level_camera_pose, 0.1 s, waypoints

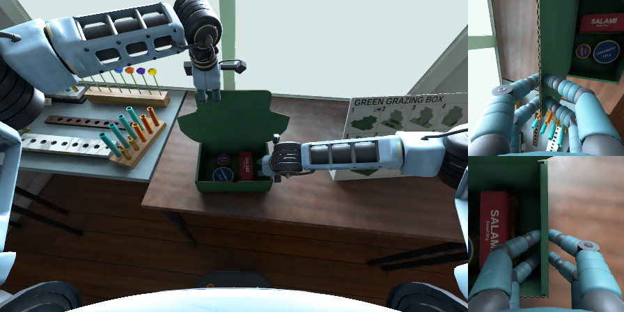R 127 567 353, -1 90 43, 100 0 1, 3, tips 19 -11 130, 19 8 130, -19 8 130, -19 -11 131. L -65 333 456, -1 93 37, 1 37 -93, 0, tips 19 3 129, 19 -9 131, -19 -9 130, -19 4 130. Base. Head 0 54. Camera 633, 0 81 59, 100 0 0
R532642338499590543600500501003t500500500i500500500m500500500r500500500 L484583364499593537501537407000t500500500i500500500m500500500r500500500 B500500500 E500500

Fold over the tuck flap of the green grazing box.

R532642338500591542600500500000t500529482i500460466m500460466r500541466 L484585361499576565501565424000t500473481i500542465m500540467r500463467 E501500
